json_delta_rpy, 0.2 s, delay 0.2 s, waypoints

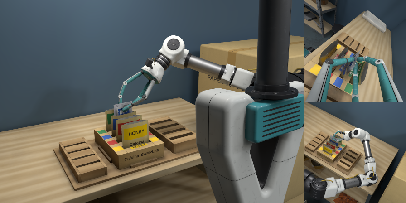R 586 18 162, -1 74 -67, 100 4 3, 5, tips 0 -9 199, 8 4 199, -8 5 199. Camera -317 448 538, 81 -49 -33, -52 -85 0

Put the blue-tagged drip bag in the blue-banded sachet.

{"arm": {"position": {"x": -0.7, "y": -24.9, "z": 34.0}, "rotation": {"roll": -0.9, "pitch": 0.2, "yaw": 0.0}, "grip": 0.29, "thumb": {"thumb_x": 0.0, "thumb_y": -22.2, "thumb_z": 0.4}, "index": {"index_x": 19.7, "index_y": 11.5, "index_z": 0.3}, "middle": {"middle_x": -19.7, "middle_y": 11.5, "middle_z": 0.3}}}
